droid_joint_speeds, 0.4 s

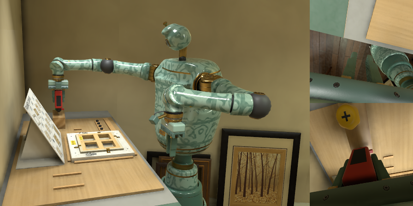R joints 102 49 -102 42 -116 107 58, 564 -524 1057, 0 0 -100, -99 17 0, 43. L joints 81 84 -73 123 -127 114 -8, 358 391 1045, 0 0 -100, -16 -99 0, 21. Torso joints 367. Base. Camera 925 1208 1450, -50 -84 -22, -86 50 5

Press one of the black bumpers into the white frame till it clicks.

[0.01, -0.01, -0.01, -0.02, 0.00, 0.02, -0.02, 0.42, 0.00, 0.00, 0.00, 0.00, 0.00, 0.00, 0.00, 0.81, 0.000, 0.000, 0.000, 0.000]
